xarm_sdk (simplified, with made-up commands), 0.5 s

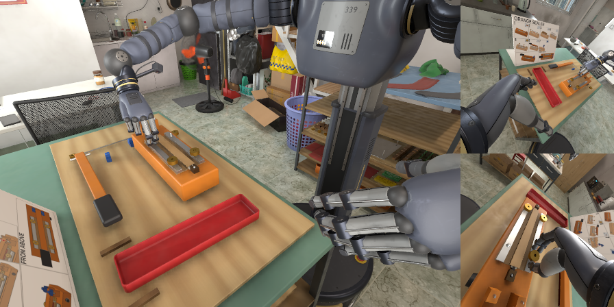R 563 -274 98, 0 -1 -100, 11 99 -1, 27, tips 16 26 125, 24 67 125, 6 68 125, -10 43 56, -22 41 51. L 517 297 255, -36 -74 -57, -93 31 18, 96, tips 15 12 123, 21 -106 124, 4 -106 125, -13 -107 122, -28 -104 102. Base. Camera 766 371 441, -52 -67 -54, -78 63 -3
right.set_servo_cartesian([563.0, -273.7, 98.1, -179.5, 0.0, 173.4])
right.set_gripper_position(237)
right.move_thumb(15.7, 26.0, 124.9)
right.move_index(24.0, 67.4, 125.5)
right.move_middle(5.9, 68.1, 125.2)
right.move_ring(-10.3, 43.2, 55.7)
right.move_little(-21.7, 41.3, 51.1)
left.set_servo_cartesian([517.1, 296.6, 255.1, 162.1, -53.4, -93.8])
left.set_gripper_position(850)
left.move_thumb(15.0, 12.0, 123.1)
left.move_index(21.1, -105.7, 124.2)
left.move_middle(4.0, -106.2, 125.3)
left.move_ring(-12.5, -106.9, 121.5)
left.move_little(-28.1, -104.4, 102.2)
base.move(0.0, 0.0, 0.0)

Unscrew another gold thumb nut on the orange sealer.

right.set_servo_cartesian([561.9, -274.0, 97.8, -179.9, 0.0, 130.3])
right.set_gripper_position(247)
right.move_thumb(14.8, 24.9, 124.9)
right.move_index(24.1, 67.7, 125.5)
right.move_middle(5.8, 67.6, 125.3)
right.move_ring(-10.3, 41.1, 63.0)
right.move_little(-20.8, 39.3, 57.6)
left.set_servo_cartesian([517.1, 297.3, 255.2, 162.2, -53.4, -93.8])
